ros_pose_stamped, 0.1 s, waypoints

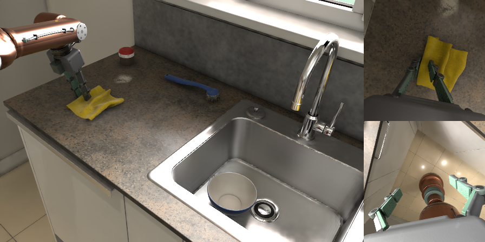R 510 13 1150, 0 0 -100, 0 -100 0, 138. L 217 1015 935, 16 19 -97, 79 -61 1, 28. Camera 443 2 1580, 10 79 -61, 99 -9 4
right_pose: {position: {x: 0.5101, y: 0.0129, z: 1.1500}, orientation: {x: 1.000, y: 0.000, z: -0.001, w: 0.000}}
right_gripper: {position: 0.1380}
left_pose: {position: {x: 0.2175, y: 1.0153, z: 0.9351}, orientation: {x: -0.889, y: -0.439, z: -0.116, w: 0.052}}
left_gripper: {position: 0.0276}

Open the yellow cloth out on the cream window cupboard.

right_pose: {position: {x: 0.5103, y: 0.0135, z: 1.1500}, orientation: {x: 1.000, y: 0.000, z: -0.001, w: 0.000}}
left_pose: {position: {x: 0.2169, y: 1.0159, z: 0.9324}, orientation: {x: -0.890, y: -0.439, z: -0.112, w: 0.055}}
left_gripper: {position: 0.0002}
